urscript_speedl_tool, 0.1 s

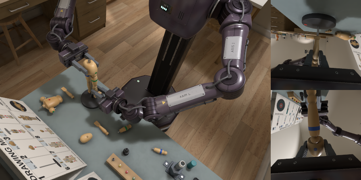R -94 592 504, 76 -2 -65, 66 2 76, 46. L -74 723 488, -74 24 63, -64 1 -77, 18. Base. Camera 827, 11 81 57, 99 -13 0

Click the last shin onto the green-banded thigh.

speedl(in_tool([-0.019, -0.001, 0.000, 0.00, 0.00, 0.00]), a=5) # right
rq_move(170) # right
speedl(in_tool([0.030, 0.000, 0.006, 0.00, 0.00, 0.00]), a=5) # left
rq_move(254) # left
set_base([0.000, 0.000, 0.00])
